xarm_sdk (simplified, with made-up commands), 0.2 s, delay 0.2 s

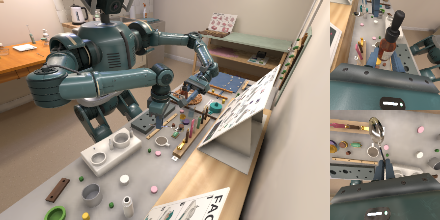R 450 -150 169, -1 -1 -100, 31 -95 1, 7. L 440 68 177, -22 -85 -48, -97 25 -2, 35. Base. Camera 739 -561 605, -44 68 -59, 82 57 4
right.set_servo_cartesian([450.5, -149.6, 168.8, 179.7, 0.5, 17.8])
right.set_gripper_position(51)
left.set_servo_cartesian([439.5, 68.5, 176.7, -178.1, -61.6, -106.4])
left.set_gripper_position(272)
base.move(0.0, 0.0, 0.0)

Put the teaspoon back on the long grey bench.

right.set_servo_cartesian([450.5, -148.8, 168.8, 179.7, 0.4, 17.8])
right.set_gripper_position(3)
left.set_servo_cartesian([439.4, 69.0, 176.9, -178.0, -61.6, -106.4])
left.set_gripper_position(3)
base.move(0.0, -46.2, 0.1)
